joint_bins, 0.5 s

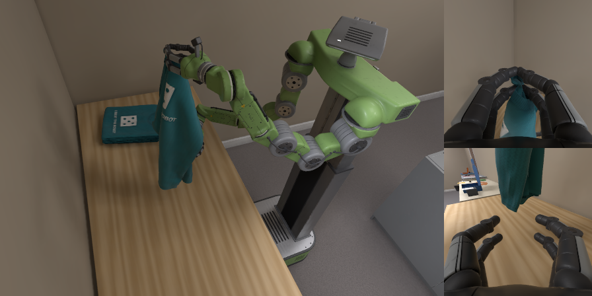R joints 34 0 31 59 115 -111 35, 567 -229 979, 53 82 -20, 84 -54 0, 59, tips 18 -37 146, 18 37 147, -18 37 147, -18 -37 147. L joints -8 66 48 32 89 -94 89, 665 -101 1609, 39 -92 -9, -92 -39 0, 0, tips 18 3 146, 18 -6 148, -18 -5 146, -18 12 148. Torso joints 777. Base. Camera 867 707 2100, -31 -60 -74, -92 37 8

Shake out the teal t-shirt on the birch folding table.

127 141 124 115 137 111 130 118 128 128 128 128 128 128 128 128 128 128 128 128 134 154 103 107 173 108 109 0 128 128 128 128 128 128 128 128 128 128 128 128 128 128 128 128
